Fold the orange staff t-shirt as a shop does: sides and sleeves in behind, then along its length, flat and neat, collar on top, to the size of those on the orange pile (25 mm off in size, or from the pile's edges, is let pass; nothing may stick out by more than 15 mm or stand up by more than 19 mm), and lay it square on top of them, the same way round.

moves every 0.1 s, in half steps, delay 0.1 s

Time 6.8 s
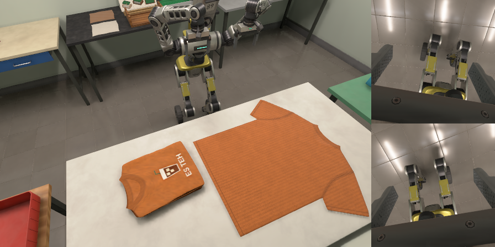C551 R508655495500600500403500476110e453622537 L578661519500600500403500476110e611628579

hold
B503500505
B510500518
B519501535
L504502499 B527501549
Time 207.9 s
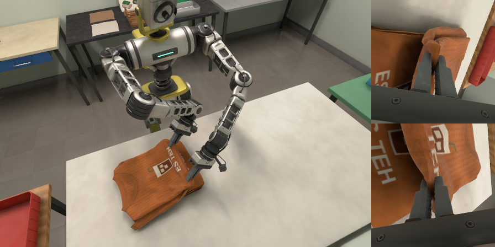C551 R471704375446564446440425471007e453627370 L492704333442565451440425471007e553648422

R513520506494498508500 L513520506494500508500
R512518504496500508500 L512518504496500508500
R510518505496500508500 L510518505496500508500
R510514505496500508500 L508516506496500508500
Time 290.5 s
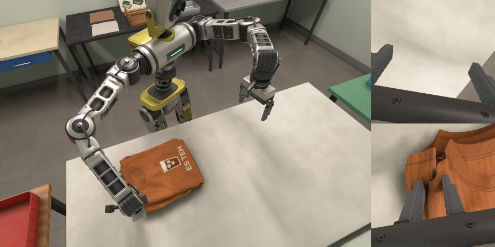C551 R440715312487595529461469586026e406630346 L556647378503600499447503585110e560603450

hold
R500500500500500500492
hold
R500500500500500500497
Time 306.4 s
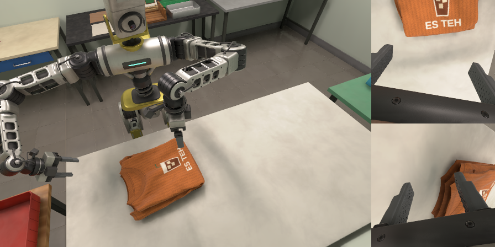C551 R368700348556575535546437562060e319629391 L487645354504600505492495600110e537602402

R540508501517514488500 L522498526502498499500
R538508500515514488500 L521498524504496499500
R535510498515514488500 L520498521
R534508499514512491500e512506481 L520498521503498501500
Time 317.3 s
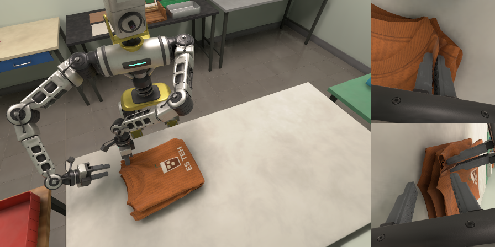C551 R397716353576547545541412524049e332642377 L417719362495595471456524586005e487639384

L502494495503500503500
L504492494503502503500
L504490492504502505500
L504490492504500505500
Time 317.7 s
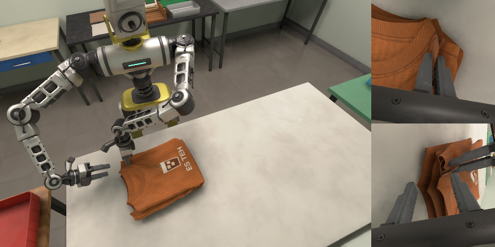C551 R397716353576547545541412524049e332642377 L418717361493596473456521587005e489639384

L504490492504500505500
L504488492502502506500
L506486492502502506500
L506486494504500505500
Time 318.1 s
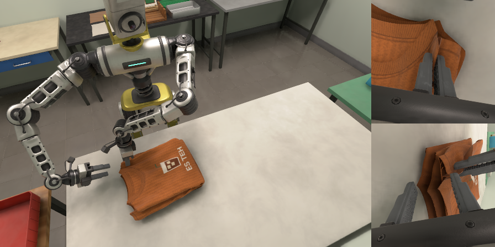C551 R397716353576547545541412524049e332642377 L419715359488596476456517588005e493638384

L504486494504500505500
L504484492504502505500
L504484494504502505500
L504486494502500506500e515488499
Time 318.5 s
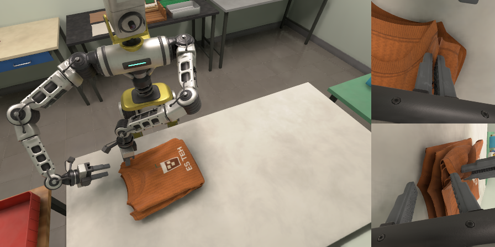C551 R397716353576547545541412524049e332642377 L419712358485596478456513589005e495637384

L504486494502500506500
L504486494504502505500
L503486497
L503488497501500504500
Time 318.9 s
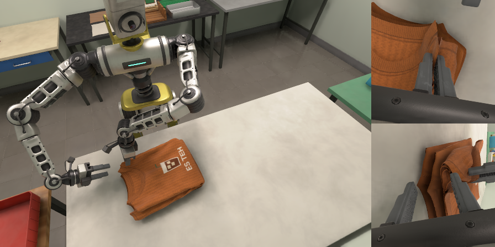C551 R397716353576547545541412524049e332642377 L420709356480596481456509590005e498635384

L503490497501500504500
L503492497
L501496497503500501500
hold
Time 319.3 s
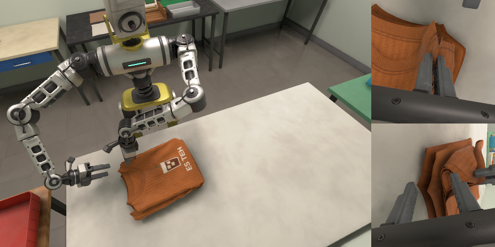C551 R397716353576547545541412524049e332642377 L421706356478596482456507590005e500634384

L500500500
hold
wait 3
R502500495500500500492
R505500490
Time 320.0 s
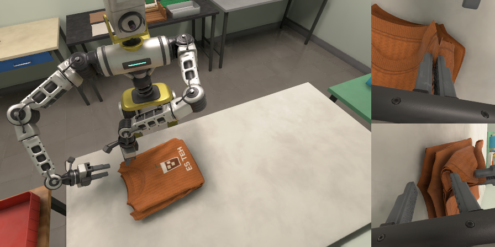C551 R397716353576547545541412524049e332642377 L421706356478596482456506590005e500634384

R507500485
R509502482
R511502482
R510500480
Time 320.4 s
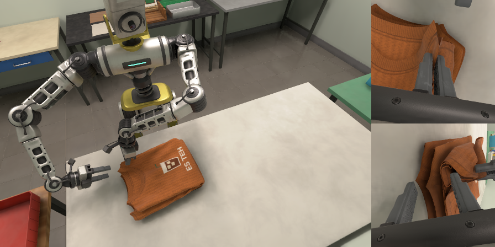C551 R398716350576547545541412524049e334643375 L421706356478596482456506590005e500634384

R509500478500500500494
R511502477
R512502479
R512500479
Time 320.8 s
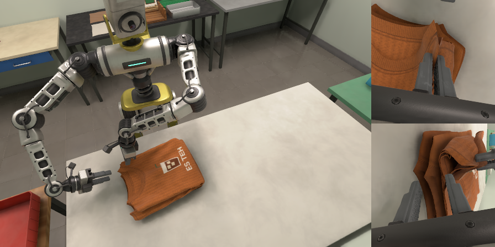C551 R401716344576547545541412524035e339645372 L421706356478596482456506590005e500634384

R510500480
R509502482
R506502485
R507502489
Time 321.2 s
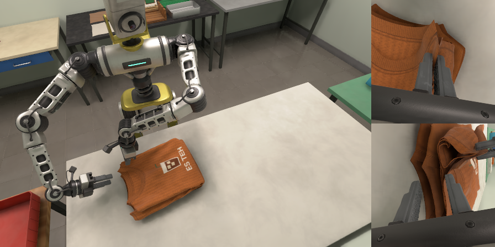C551 R403716341576547545541412524035e342646370 L421706356478596482456506590005e500634384

hold
R501500497
hold
hold
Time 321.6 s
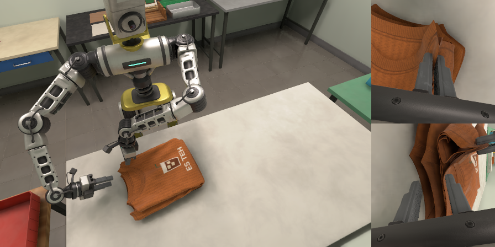C551 R403717339576547545541412524035e344647369 L421706356478596482456506590005e500634384

R497498503497498497540
R495496504492496494540
R493496505489494491535
R493496505487494492500
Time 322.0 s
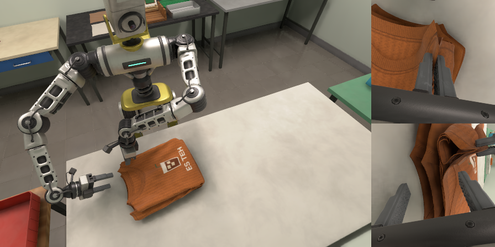C551 R403716339576547545538412527075e343647369 L421706356478596482456506590005e500634384

R492496507487494492500
R492494507486494490500
R494494506485492488500
R492496507483492489500
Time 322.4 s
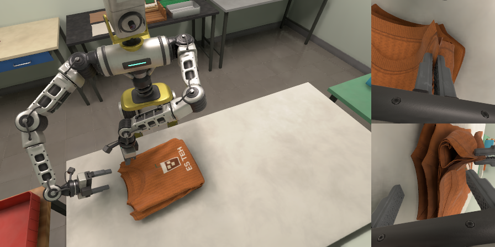C551 R401715341577546544531413538090e340646371 L421706356478596482456506590005e500634384

R493496509483490489500
R494494508482490489500
R494496508481490488500
R493496511480490486500
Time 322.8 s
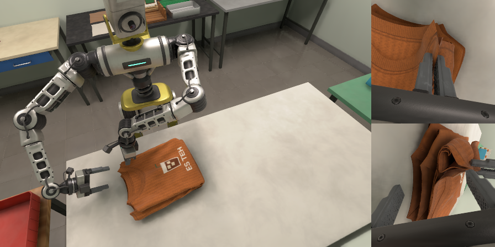C551 R400714343578546543519417553090e337646374 L421706356478596482456506590005e500634384

R494496513480490486500
R493496511478490486500
R496498512478488486500
R496498512478488486500e491494505
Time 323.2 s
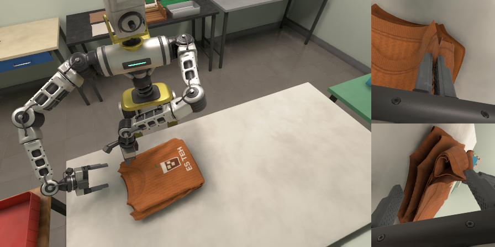C551 R399713345579544542507424565090e335646376 L421706356478596482456506590005e500634384

R496498512478488486500
R496498512478490484500
R496500514478490486500
R496500514478490486500
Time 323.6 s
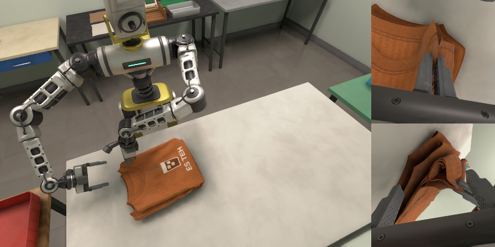C551 R398713348580542542493436577090e332645378 L421706356478596482456506590005e500635384

R498502513478490486500
R500502513478490486500
R503502514479492488500
R503504516479492488500
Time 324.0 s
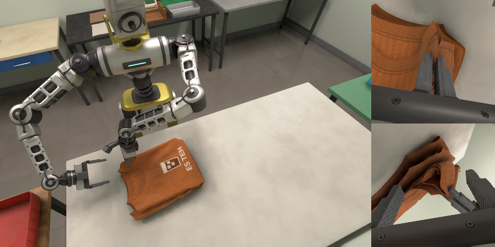C551 R397713351582541541480453586090e330646381 L421706356478596482456506590005e500634384

R503504516479492488500
R505504513479492488500
R505504513482492489500
R507506514482492489500
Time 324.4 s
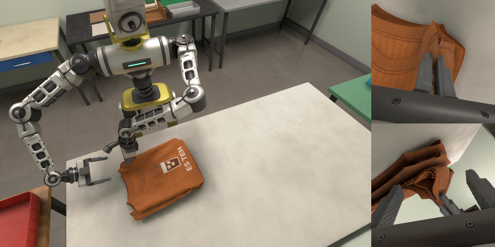C551 R398714354583540539472470591090e328646383 L421706356478596482456506590005e500634384

R506506513482492489500
R507504514483492489500
R507504514484492491500
R506504513487494492500
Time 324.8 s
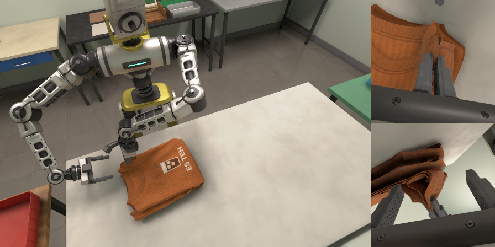C551 R400715357584539539464485592090e328647384 L421706356478596482456506590005e500635384

R506506511487494492500
R505506509487494494500
R505504509489496493500
R505504509492496494500
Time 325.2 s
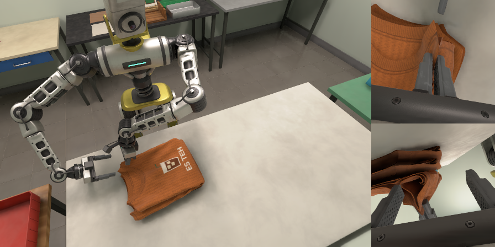C551 R401716359584538539459496591090e327648385 L421706356478596482456506590005e500634384

R504502505495498498500
R503500501497500499500
hold
hold
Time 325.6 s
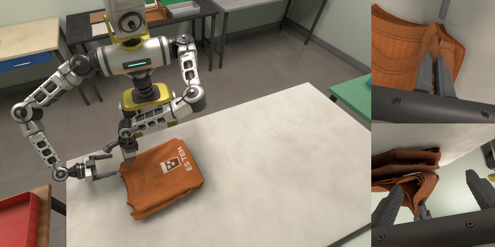C551 R402716360584538538458500591090e327648385 L421706356478596482456506590005e500635384

R503502503
R506502506
R511502509
R511502509
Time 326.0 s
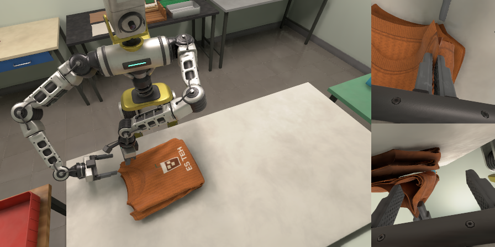C551 R403717361584538538459500591090e327648386 L421706356478596482456506590005e500634384

R514502510
R517502511
R518502511
R518504509
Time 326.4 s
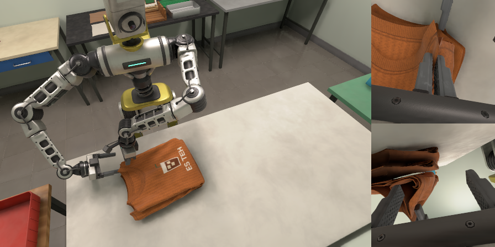C551 R406717363584538538459500591090e327649386 L421706356478596482456506590005e500635384

R518502509
R518502509e506498492
R517502507e506498492
R516500505
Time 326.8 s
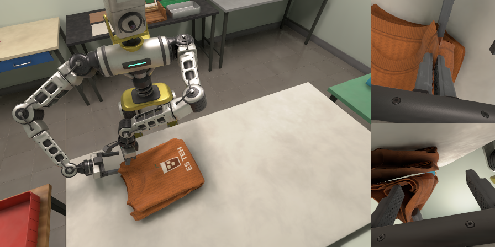C551 R410718365584538539458500591090e328649384 L421706356478596482456506590005e500634384

R513500506
R510500505
hold
hold
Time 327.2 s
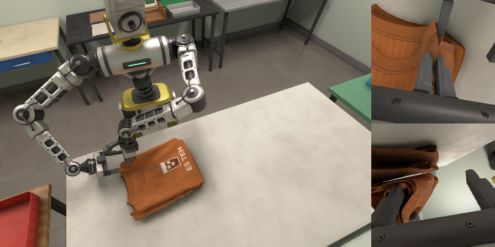C551 R412718366584538538459500591090e329649384 L421706356478596482456506590005e500634384

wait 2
R501500497
R502500495 L500502500
R502500495
R502500495 L498504501
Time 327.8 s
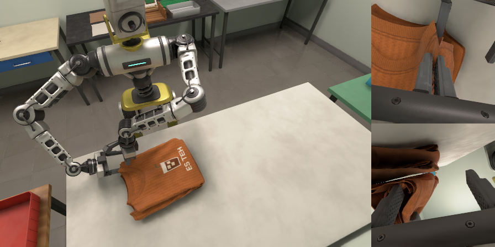C551 R413718366584538538459500591090e329650384 L421706356478596482456506590005e500635384

R504500492
R504500492 L501504502
R504502492 L501504502
R504502492 L498504501
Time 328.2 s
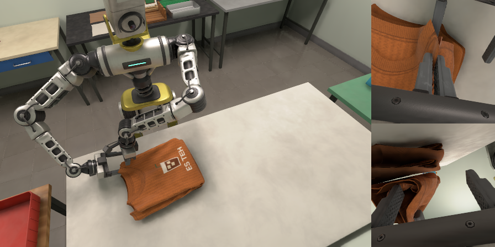C551 R414718364584538538459500591090e330650383 L421707356478596482456506590005e500635384

R505500490 L498504501
R505500490 L500504500
R504500492 L501504502
R504500492 L501504502
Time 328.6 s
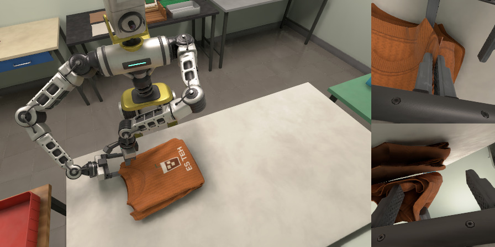C551 R415718362584538538459500591090e331651382 L421708356478596482456506590005e500636384

R504500492 L498504501
R504500492 L498504501
R504500492
R504500492 L501502502
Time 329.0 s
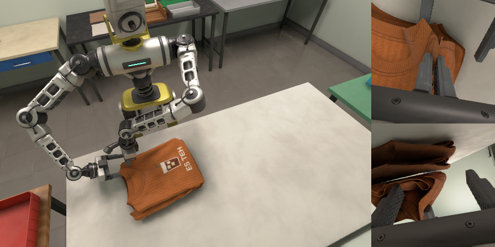C551 R415718361584538538458500591090e332651381 L421709356478596482456506590005e500636384

R502500495 L500502500
R502500495 L500504500
hold
hold
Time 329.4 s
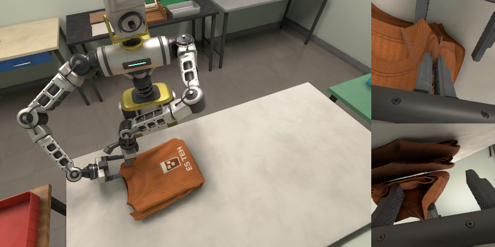C551 R416718360584538538458500591090e333652381 L421709356478596482456506590005e500636384

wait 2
L498502501
L498504501499500498500
L497508503
L497508503499500498500
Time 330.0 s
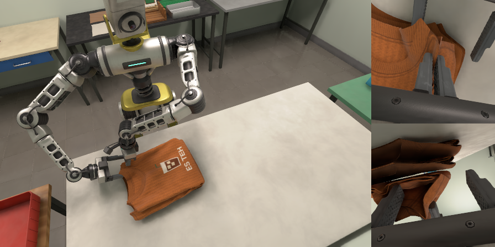C551 R416718360584538538459500591090e333652381 L420710357479596482456507590005e499637384

L497510503499500496500
L497510503
L497508503499500498500
L496508501499500498500
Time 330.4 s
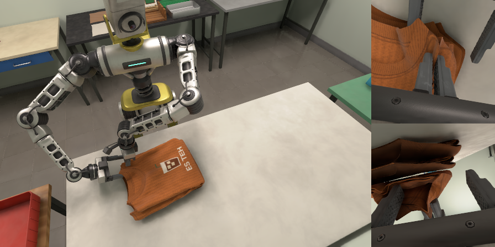C551 R416718360584538538459500591090e333652381 L420712357481596481457509590005e497637384

L496508501
L497506503499498498500
hold
hold
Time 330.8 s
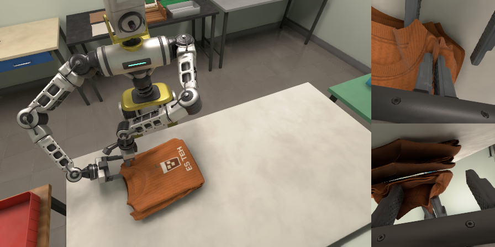C551 R416718360584538538459500591090e333652381 L419713358482596481456510589005e496638384

hold
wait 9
R496500499
R491500499
R487500498
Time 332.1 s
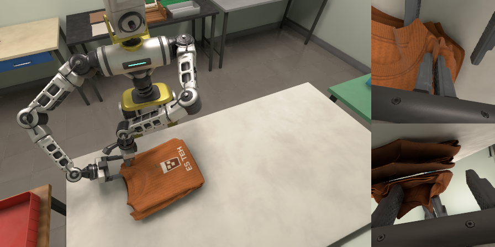C551 R415718359584538538459500591090e333652381 L419713358482597481456510589005e496638384

R485498499
R482498498
R482498496
R482498496 L500502500499500498500
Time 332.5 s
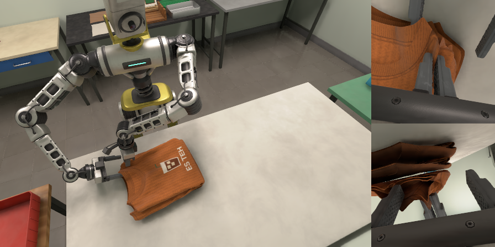C551 R411718359584538538459500591090e331651382 L419713358482597481456510589005e496638384

R482498496 L500504500
R481498494 L500504500497500499500
R480496492 L500504500497500497500
R482496491 L498504501497500497500
